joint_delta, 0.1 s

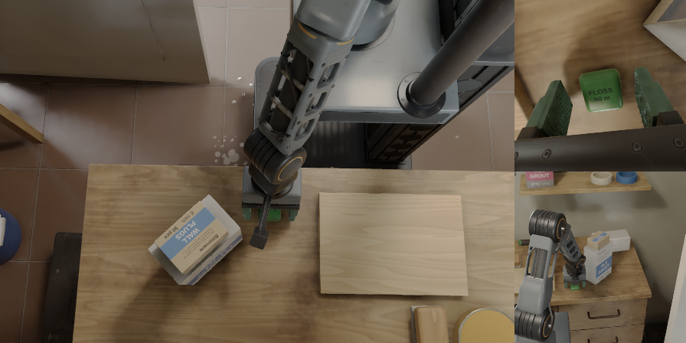R joints -64 24 125 26 17 -49, 220 382 25, 0 30 -96, 100 -2 -1, 68. Torso joints 519. Camera 249 519 924, -1 -22 -98, -100 -2 1

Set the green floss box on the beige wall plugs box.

R498509495506495496465
